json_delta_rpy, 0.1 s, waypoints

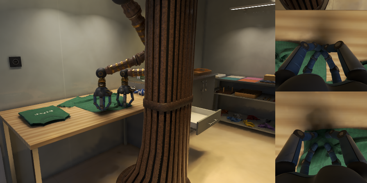R 396 -70 821, 0 0 -100, 71 71 0, 42, tips 0 -31 179, 31 0 179, 0 31 179, -31 0 179. L 368 191 848, 0 0 -100, -70 71 0, 7, tips 0 13 173, 12 1 172, 0 -14 173, -13 0 172. Base. Camera -834 1048 1319, 68 -70 -22, -72 -69 0

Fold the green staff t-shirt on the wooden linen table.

{"right": {"position": {"x": 0.1, "y": 0.7, "z": -2.3}, "rotation": {"roll": 0.0, "pitch": -0.7, "yaw": 0.0}, "thumb": {"thumb_x": 0.0, "thumb_y": -0.3, "thumb_z": 0.1}, "index": {"index_x": 0.2, "index_y": 0.0, "index_z": 0.0}, "middle": {"middle_x": 0.1, "middle_y": 2.0, "middle_z": 0.2}, "ring": {"ring_x": -1.3, "ring_y": 0.1, "ring_z": 0.1}}, "left": {"position": {"x": 0.1, "y": 0.1, "z": 0.7}, "rotation": {"roll": 0.2, "pitch": -0.2, "yaw": 0.0}, "grip": 0.00, "thumb": {"thumb_x": 0.0, "thumb_y": -19.2, "thumb_z": -13.3}, "index": {"index_x": -29.0, "index_y": -0.9, "index_z": -23.7}, "middle": {"middle_x": 0.3, "middle_y": 30.5, "middle_z": -23.7}, "ring": {"ring_x": 29.3, "ring_y": 0.3, "ring_z": -22.7}}, "base": {"forward": -0.3, "left": 0.0, "turn_left": 0.0}}
